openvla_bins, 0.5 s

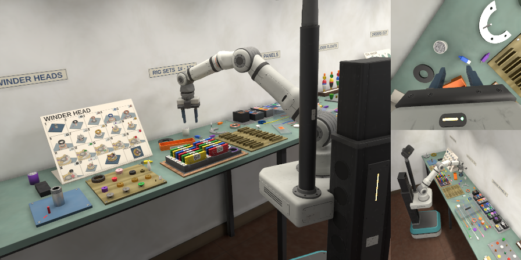R -25 -51 1631, 10 93 35, 99 -4 -17, 51. Base. Camera 509, -8 -95 -28

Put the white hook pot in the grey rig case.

115 134 171 128 105 121 118 128 128 128
